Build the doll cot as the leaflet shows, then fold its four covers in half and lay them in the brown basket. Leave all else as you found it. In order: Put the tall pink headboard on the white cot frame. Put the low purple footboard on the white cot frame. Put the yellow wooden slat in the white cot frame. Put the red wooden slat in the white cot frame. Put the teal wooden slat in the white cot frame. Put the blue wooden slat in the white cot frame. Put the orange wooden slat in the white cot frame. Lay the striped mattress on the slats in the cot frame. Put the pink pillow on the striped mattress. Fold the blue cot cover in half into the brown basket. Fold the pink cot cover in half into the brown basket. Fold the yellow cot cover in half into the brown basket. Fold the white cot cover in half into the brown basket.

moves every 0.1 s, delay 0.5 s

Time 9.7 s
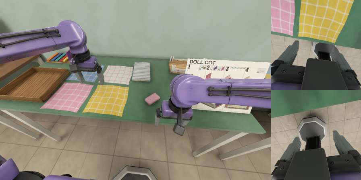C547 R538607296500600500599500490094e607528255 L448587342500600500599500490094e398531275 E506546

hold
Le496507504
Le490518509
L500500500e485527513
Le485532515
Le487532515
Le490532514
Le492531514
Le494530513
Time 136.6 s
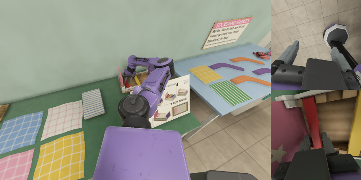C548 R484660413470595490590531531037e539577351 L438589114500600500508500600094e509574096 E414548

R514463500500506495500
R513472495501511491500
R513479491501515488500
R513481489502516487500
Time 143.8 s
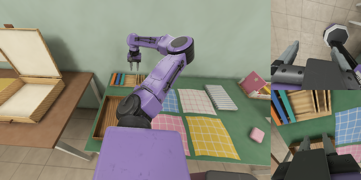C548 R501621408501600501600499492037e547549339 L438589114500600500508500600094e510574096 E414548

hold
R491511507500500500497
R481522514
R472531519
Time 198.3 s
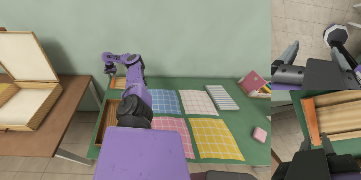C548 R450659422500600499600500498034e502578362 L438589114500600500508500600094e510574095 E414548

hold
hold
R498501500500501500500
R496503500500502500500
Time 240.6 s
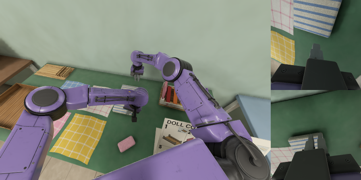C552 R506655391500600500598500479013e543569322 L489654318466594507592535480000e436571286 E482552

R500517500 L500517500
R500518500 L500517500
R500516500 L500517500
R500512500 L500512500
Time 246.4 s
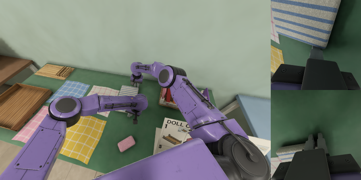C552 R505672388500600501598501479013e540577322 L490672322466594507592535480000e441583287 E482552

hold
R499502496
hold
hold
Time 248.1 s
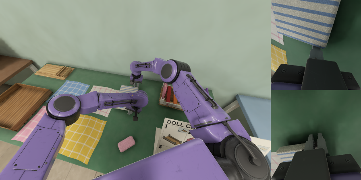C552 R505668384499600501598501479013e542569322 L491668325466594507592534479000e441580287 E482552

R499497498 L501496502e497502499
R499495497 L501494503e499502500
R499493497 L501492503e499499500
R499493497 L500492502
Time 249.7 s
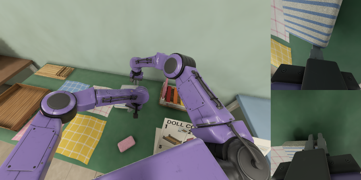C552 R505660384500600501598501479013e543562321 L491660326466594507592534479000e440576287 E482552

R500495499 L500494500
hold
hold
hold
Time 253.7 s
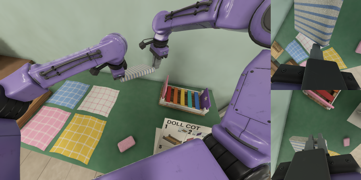C552 R532596363500600500540500408013e563514290 L478596340486594531537534413000e415557279 E482552

B500500432
R501500499 L502500500 B500500427
B500500423
B500500423
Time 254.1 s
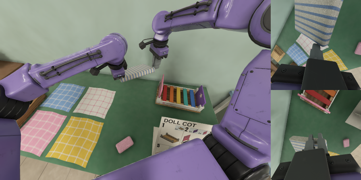C552 R532596363501600500540500408013e564514290 L478596340487594531537534413000e415557279 E482552

B500500426
B500500431
B500500437
B500500446
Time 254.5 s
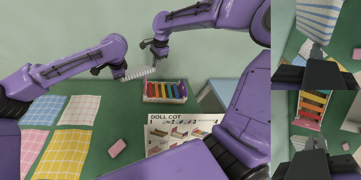C552 R532596363500600500540500408013e564514290 L478596340486594531537534414000e415557279 E482552

B500500457
L499500499 B500500470
R497499499 B500500483
R495499499 L497499499
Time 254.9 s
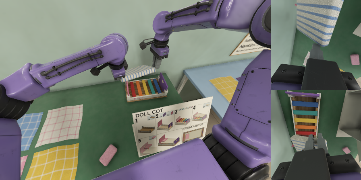C552 R532596363500600500540500408013e563514290 L478596340486594531537534414000e415557279 E482552

hold
R496500500
L501500500
hold
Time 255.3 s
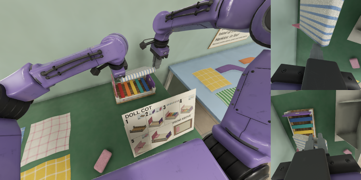C552 R532596363500600500540500408013e563514290 L478596340486594531537534414000e415557279 E482552

hold
hold
hold
R499515504500501500500 L498515506500501500500
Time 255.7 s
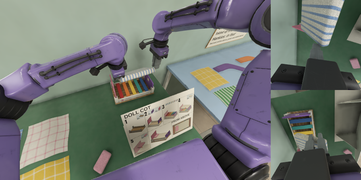C552 R532596363500600500540500408013e564514290 L478596340486594531537534414000e415556279 E482552

R499531508500503500500 L496532513500503500500
R499549512500504500500 L494549520500504500500e497535506
R497557516500505500500 L494557525500505499500e498542506
R497562516500505500500 L494561526500505500500e502545506
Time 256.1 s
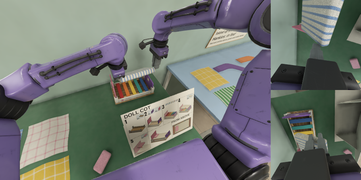C552 R531596363500600500540500408013e563514290 L478596340486594531537534414000e415557279 E482552

R497562515501505500500e491517521 L495562524500505500500e504542504
R499562510501504500500e489528528 L497561516501504500500e503538502
R500560504e491528524 L499560507e501533499
R502555495e494523517 L502555495e498529497
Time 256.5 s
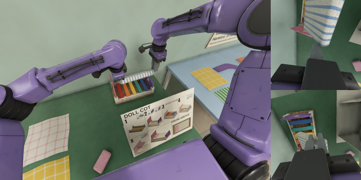C552 R531604365500600500537500407013e561516294 L477604344487594531535534413000e414562281 E482552

R503549486 L506549486e498524497
R505545481 L508545481e497521496
R505540481 L508539481e499518497
R504533484 L507533484e498516496
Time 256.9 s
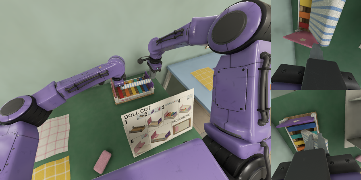C552 R531626370500600500532500405013e557525304 L475626351489594531530533411000e415577282 E482552

R502528487 L505528488e500514497
R501521492 L503521492
R500515495 L502515496
R500508498 L501508498
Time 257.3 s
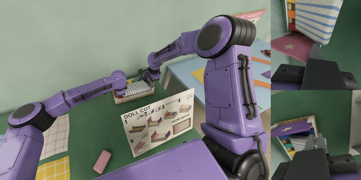C552 R532643367501600500531500405013e555532309 L476643348489594532529534411000e415586281 E482552

R501506499
hold
hold
hold
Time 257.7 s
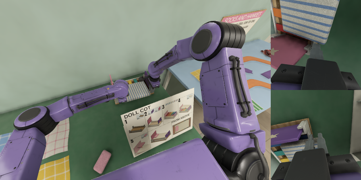C552 R533654362501600500531500405013e554535312 L477654344489594532529534411000e414591280 E482552

hold
hold
hold
R501499501 L500498500
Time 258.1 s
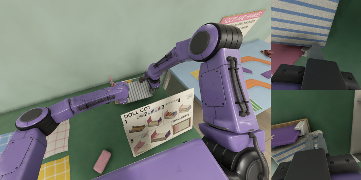C552 R533656362500600500531500405013e554536313 L478656344489594533529534411000e415592280 E482552

R501496500 L500495500
R501493500 L500493500
R500492500 L500491500
R500490500 L500490500
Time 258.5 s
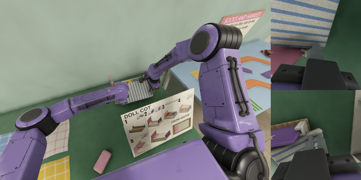C552 R533656362500600500531500405013e554536313 L478656344489594532529534411000e415591280 E482552

R500489498 L501489498499500500500
R500489489 L506490493496500499500e503498502
R500490478 L512491487493500498500
R500496469 L518497480490500497500
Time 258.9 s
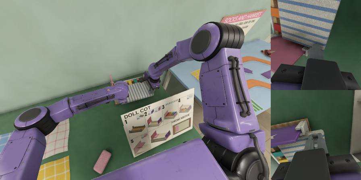C552 R533654362500600500531500405013e554535312 L478654343489594532529534411000e414591280 E482552

R500501467 L520502477490500496500
R500504475 L515504482492500497500
hold
L502501497
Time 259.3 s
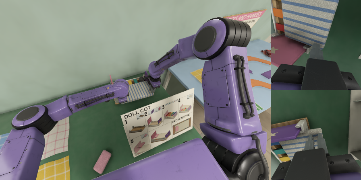C552 R533651360500600500531500405013e555533310 L479651342490595530530532410000e414589280 E482552

hold
hold
R499506497 L502506498e501506499
R499512495 L503512497e502509499
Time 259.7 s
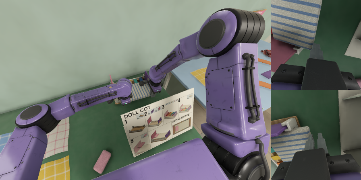C552 R533651351500600501531501405013e553527306 L484651336493598521531522407000e417588281 E482552

R499515497 L502516499e503510499
R498514503 L499514503e504508500
R496510511 L497510510501500500500e504506500
R494506516 L495506515e503503500
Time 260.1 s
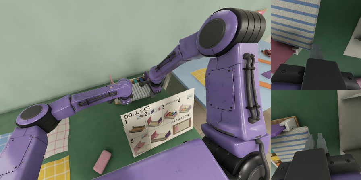C552 R533651350500600500531500405013e553527306 L485651335494598519531520407000e417588281 E482552

R493502521 L493502521503500501500e505502501
R492500524 L491500524503500501500e506502502
R492500526 L491500525504500501500e506502502
R492500525 L491500526504500501500e506500502
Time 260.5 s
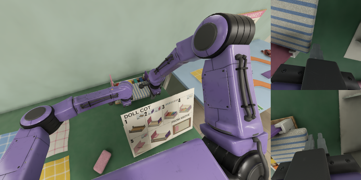C552 R533656349500600500531500405013e552530308 L485656335493598519530520407000e418591281 E482552

R492500523 L493499523e507500502
R493500520 L493499520503500501500e506500502
R494500515 L495500515
R496499511 L496500511
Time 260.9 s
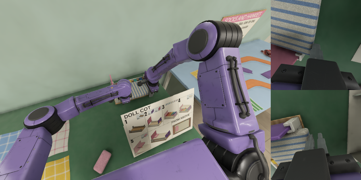C552 R530657357500600500531500405013e551534311 L483657342493597522530523407000e419592281 E482552

R498499506
L499499503
R500500501
hold
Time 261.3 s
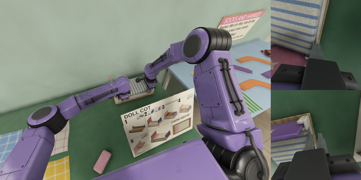C552 R528657364500600500531500405013e550538313 L480657350492597525530526408000e422592282 E482552

hold
R501496495 L502496495
R503491491 L502490490
R504481490 L499477484e486490498
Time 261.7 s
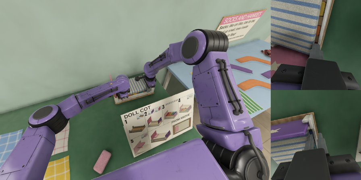C552 R527657367500600500531500405013e550540314 L479656352491596525530527409000e423592282 E482552

R505472491 L493466479499498500500e479484496
R505465493 L482466471497494501500e472481493
R505464495 L473473463494490501500e469480491
R505464495 L467480458491487502500e466480487
R505464495 L465482456490486502500e469479487
